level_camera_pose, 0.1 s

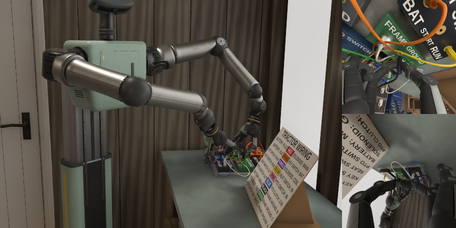R 227 459 1505, 43 77 47, -89 27 38, 5, tips 0 -15 128, 23 82 143, 0 8 131, -23 83 143. L 355 519 1737, -29 93 -21, 71 6 -70, 4, tips 0 12 144, 23 -77 145, 0 -10 146, -23 -78 145. Base. Camera 606, 0 19 98, 100 -1 0
R557615626543577547411527538005t500500500i500500500m500500500r500500500 L589630684471593479571506430004t500500500i500500500m500500500r500500500 B500500500

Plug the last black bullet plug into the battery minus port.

R557615626543577547411527538000t500504498m500494497 L589631684471593478571506430000t500472484m500538473
